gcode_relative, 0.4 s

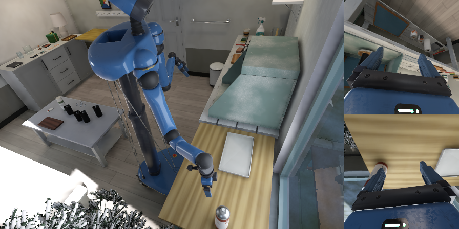R 366 -606 1027, 12 -1 -99, 22 98 2, 94. L 288 541 1050, 57 0 -82, 0 100 0, 94. Base. Camera 296 -1112 1993, -10 74 -66, 99 3 -12

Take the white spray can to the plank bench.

T1 G91 G1 X-10.7 Y-84.2 Z11.8 A1.1 B4.9 C-5.7 S94.0
